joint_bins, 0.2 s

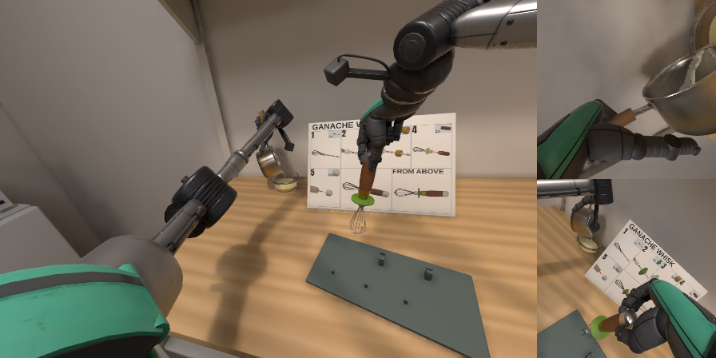R joints 129 -2 -96 64 99 -65 36, 562 174 253, -3 2 -100, 84 54 -2, 17, tips 15 30 124, 23 61 125, 6 62 125, -10 43 56, -22 42 51. L joints 89 40 -43 45 -6 -70 -19, 677 635 238, -22 90 -38, -97 -21 6, 24, tips 92 4 97, 19 -33 77, 6 -36 65, -9 -36 59, -17 -29 66. Torso joints 181. Base. Head 42 19. Camera 163 64 434, 62 64 -46, 66 -74 -14

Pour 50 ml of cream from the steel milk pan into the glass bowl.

128 128 128 128 128 128 128 6 128 128 128 128 128 128 128 128 128 128 128 128 128 128 128 130 125 126 124 125 129 127 63 128 128 128 128 128 128 128 128 128 128 128 128 128 128 128 128 128 128 128 128 128
